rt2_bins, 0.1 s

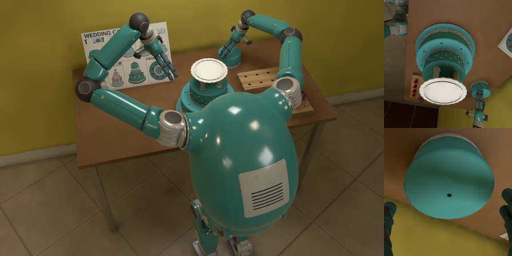R 718 -318 814, 30 18 -94, -52 85 0, 126, tips 0 -75 146, 12 74 146, -12 74 146. L 418 148 1084, 4 -34 -94, 99 12 0, 126, tips 0 102 126, 12 -102 129, -12 -102 128. Base. Camera -763 486 2104, 61 -24 -76, -37 -93 0

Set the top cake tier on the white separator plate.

0 128 128 121 128 128 128 0 128 130 128 128 126 128 128 127 128 128 128 128 128 128 128 0 128 128 128 128 128 128 128 128 128 128 128 128
